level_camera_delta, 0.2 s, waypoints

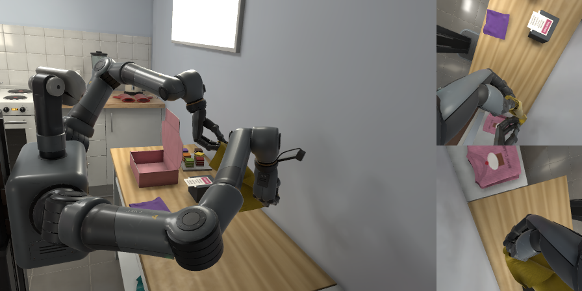R 215 432 857, 43 56 71, -29 83 -48, 0, tips 15 49 119, 24 54 124, 6 56 125, -13 51 121. L 39 317 972, 87 48 -8, 48 -88 -4, 0, tips 17 -42 123, 24 -55 124, 6 -52 125, -13 -48 121. Base. Camera 1478, 3 32 95, 100 -9 0

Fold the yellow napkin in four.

R500507500500500500516t502481505i501508501m500505500r499509500 L501499500500500500500t504472486i499517492m500511494r500500500 B500500500
